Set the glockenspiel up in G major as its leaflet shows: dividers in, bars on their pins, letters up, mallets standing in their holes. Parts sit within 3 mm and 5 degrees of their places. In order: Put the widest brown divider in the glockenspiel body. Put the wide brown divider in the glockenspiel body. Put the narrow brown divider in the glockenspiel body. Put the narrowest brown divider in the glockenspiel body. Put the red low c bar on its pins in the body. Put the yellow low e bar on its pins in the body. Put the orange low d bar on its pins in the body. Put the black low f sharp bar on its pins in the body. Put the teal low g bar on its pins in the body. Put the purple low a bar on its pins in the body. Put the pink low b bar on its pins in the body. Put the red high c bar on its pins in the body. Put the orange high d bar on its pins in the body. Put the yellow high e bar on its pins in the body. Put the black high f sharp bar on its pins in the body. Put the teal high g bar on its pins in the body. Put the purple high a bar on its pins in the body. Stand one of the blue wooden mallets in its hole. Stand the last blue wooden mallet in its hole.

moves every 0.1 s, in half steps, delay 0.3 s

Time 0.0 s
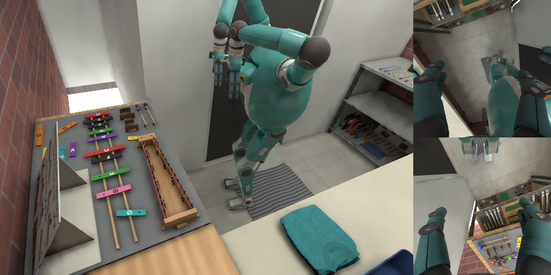C541 R522648549500600500509500400126t500425646i512574647m488574647e546541601 L536629490499600500491500600126t500575645i512426647m488426647e588566436

hold
B501501502
B505505508
B510510517
B515515526
B520519533
B524523540
B527528547
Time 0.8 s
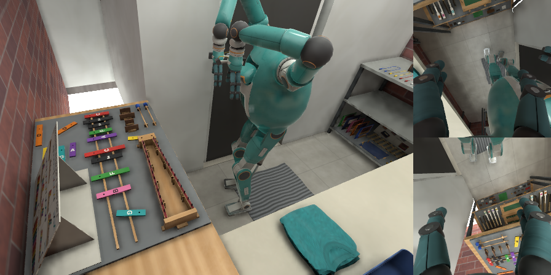C541 R521648545499600499511499401126t500425646i512574647m488574647e543541598 L536629486499600500488500599126t500575645i512426647m488426647e590566433

B529531553
B532534557
B534536561
B536538564
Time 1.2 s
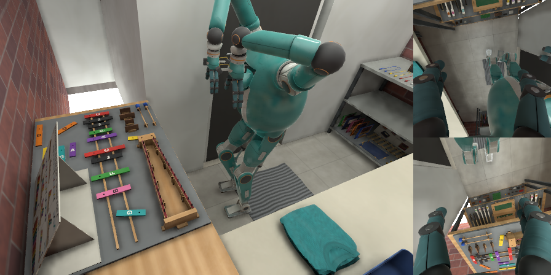C541 R514648525500600499523500403126t500425646i512574647m488574647e530541580 L536629468499600500477500597126t500575645i512426647m488426647e596566422

B537539566
B537539566
B536539565
B535538563
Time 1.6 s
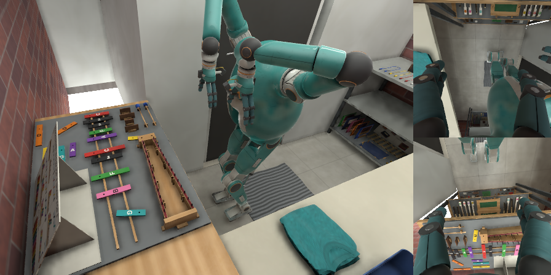C541 R509648492500600500541500409126t500425646i512574647m488574647e514541549 L541629440499600500459500591126t500575645i512426647m488426647e608566406

B534536561
B532534558
B530531552
B527527546
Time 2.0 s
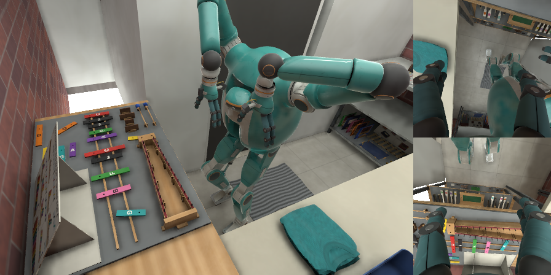C541 R510648456500600500558500419126t500425646i512574647m488574647e504541513 L552629411499600500442500581126t500575645i512426647m488426647e624566392

B523523540
B518519533
B514514525
B510509517
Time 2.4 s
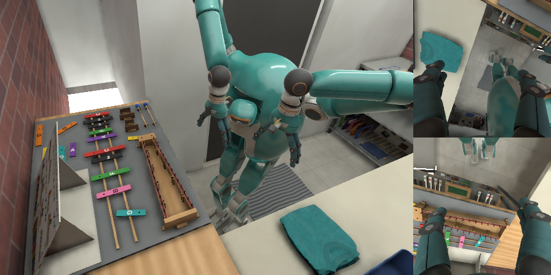C541 R517648427500600500570500429126t500425646i512574647m488574647e501541483 L565629390499600500429500571126t500575645i512426647m488426647e640566382

B505505509
hold
hold
hold
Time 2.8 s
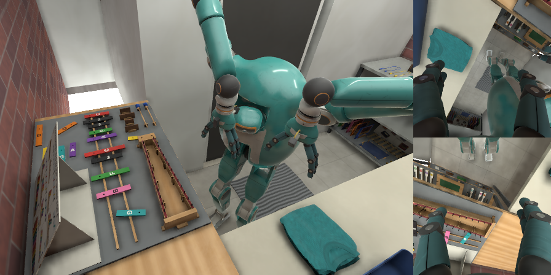C541 R522648413500600500576500435126t500425646i512574647m488574647e502541468 L573629380499600500424500565126t500575645i512426647m488426647e648566379

hold
hold
hold
hold
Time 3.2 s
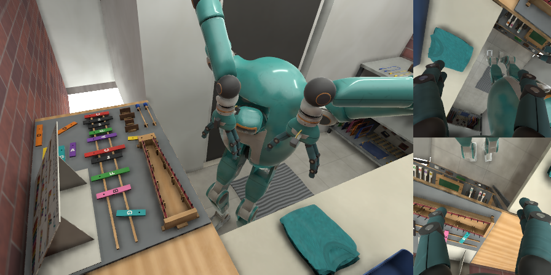C541 R522648413500600499576500435126t500425646i512574647m488574647e502541467 L573629381500600500424500564126t500575645i512426647m488426647e648566379

hold
hold
hold
hold
hold
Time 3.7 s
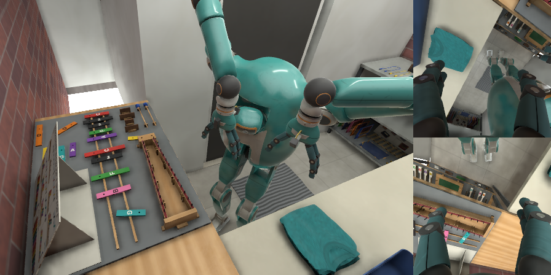C541 R522648413500600500576500435126t500425646i512574647m488574647e502541467 L573629380500600500424500564126t500575645i512426647m488426647e648566379

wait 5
E490498
E466492
E433484
E401477
E381473
E376472
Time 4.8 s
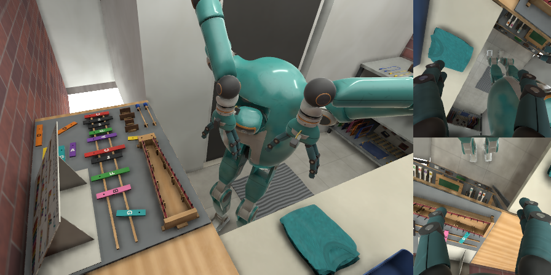C541 R522648413500600499576500435126t500425646i512574647m488574647e502541467 L573629380500600500423500564126t500575645i512426647m488426647e648566379

E388474
E415480
hold
hold
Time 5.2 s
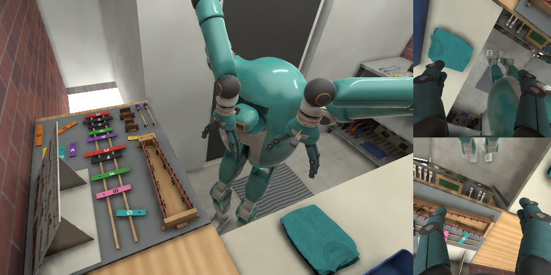C541 R522648413500600499576500435126t500425646i512574647m488574647e502541467 L573629380500600500423500564126t500575645i512426647m488426647e648566379

hold
hold
hold
hold
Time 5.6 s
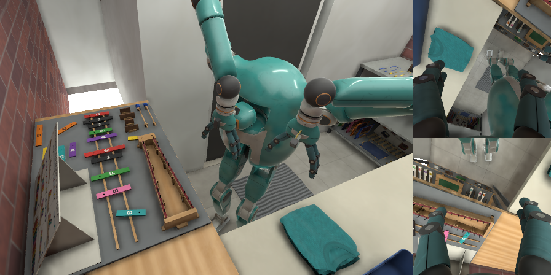C541 R522648413500600500576500435126t500425646i512574647m488574647e502541467 L573629380500600500423500564126t500575645i512426647m488426647e648566379

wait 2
R500500500500498500500
R501498498500494500500
R502496496501486498500
R502496496501480498500
R503494495501476498500
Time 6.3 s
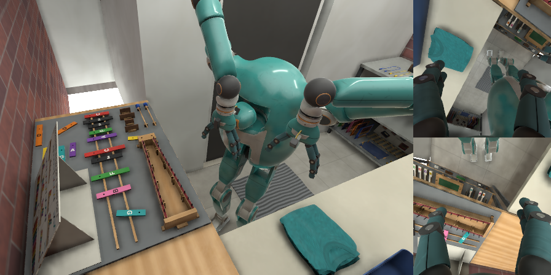C541 R522648413500600500577500436126t500425646i512574647m488574647e502541467 L573629380500600500423500564126t500575645i512426647m488426647e648566379

R504492493501470498500
R502490492501462498500
R500488491501458498500e485508499
R499486490501454498500
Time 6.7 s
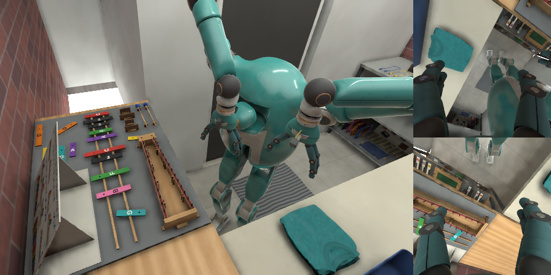C541 R523647412501600500586499450126t500425646i512574647m488574647e499542466 L573629380500600500423500564126t500575645i512426647m488426647e648566379

R499482488499448497500
R498480487499444497500
R494480485498442499500
R491478484498440499500
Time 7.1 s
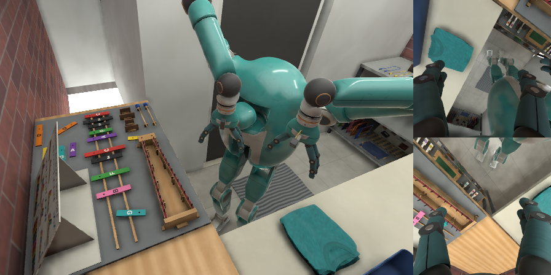C541 R523644410502600502598498481126t500425646i512574647m488574647e495544466 L573629380500600500423500564126t500575645i512426647m488426647e648567379

R486476483499438497500
R482474483496436498500
R479472484496434498500
R475470484496432500500
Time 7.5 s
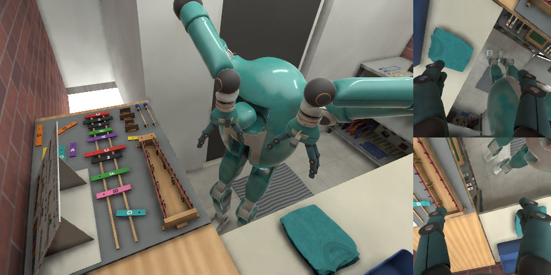C541 R521639407503600502596497526126t500425646i512574647m488574647e488548465 L573629380500600500424500564126t500575645i512426647m488426647e648567379

R471472482496434500500
R466470484496434500500
R462470486497434501500
R458470489496436503500
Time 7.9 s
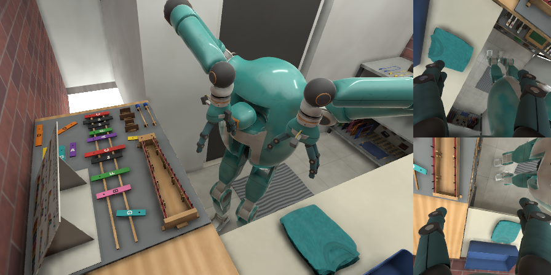C541 R516633403503600501572497570126t500425646i512574647m488574647e481553466 L573629380500600500424500564126t500575645i512426647m488426647e648567379

R456472490496438503500e467528507
R452472492496440503500e466528509
R448474495496444503500e469526511
R447478497498446504500e472524510
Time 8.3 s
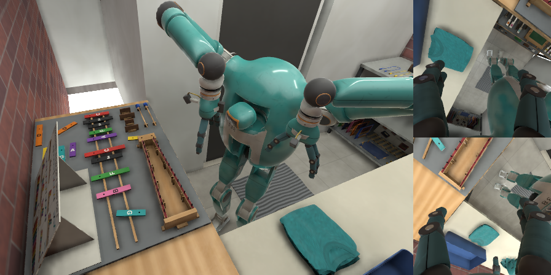C541 R508627400503600499530500595126t500425646i512574647m488574647e474557467 L573629380500600500423500564126t500575645i512426647m488426647e648567379

R448476499498448504500e475522512
R449482502499452502500e475524509
R450478505499456502500e477520513
R449484506501460503500e479522509
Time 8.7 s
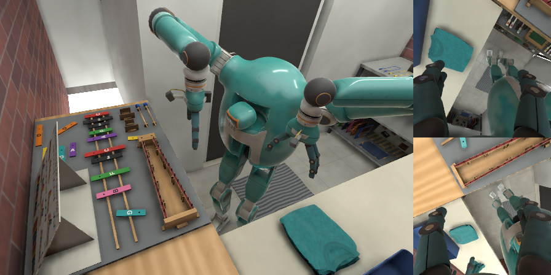C541 R496621399502600498488502599126t500425646i512574647m488574647e467563469 L573629380500600500424500564126t500575645i512426647m488426647e648566379

R453484507501462503500e483518511
R459488509501466503500e485516508
R460492510501470503500e484516509
R463490510502474501500e487512511
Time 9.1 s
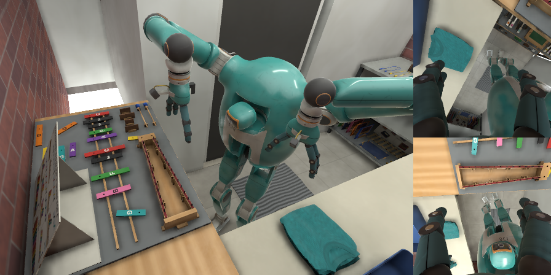C541 R485617400501600498456502590126t500425646i512574647m488574647e462568472 L573629380500600500424500564126t500575645i512426647m488426647e648566379

R468492508502478501500e492510507
R476494507502482501500e492508507
R481496506500486500500e493508505
R485498506500490500500e494508503
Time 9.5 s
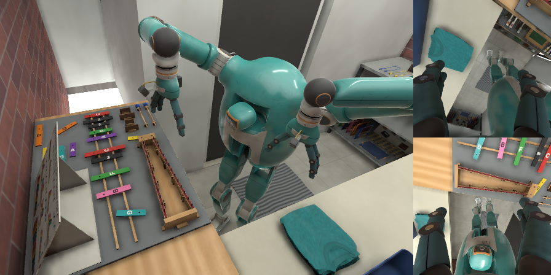C541 R477615403500600499438501578126t500425646i512574647m488574647e458572474 L573629380500600500423500564126t500575645i512426647m488426647e648566379

R492494502499494502500
R497502501
R500502500
hold
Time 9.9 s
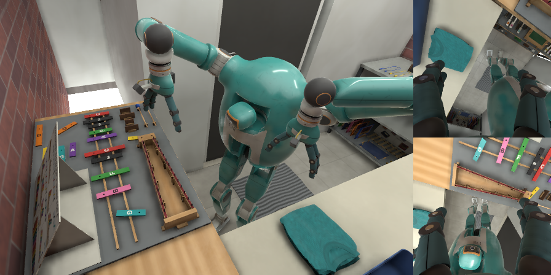C541 R473614404500600500430501571126t500425646i512574647m488574647e457573475 L573629380500600500424500564126t500575645i512426647m488426647e648566379

hold
R491498500499500502500 L502500496
R481496497498500504500 L505502491
R466496495494502506500 L510502482
R447494492490502510500 L513504475
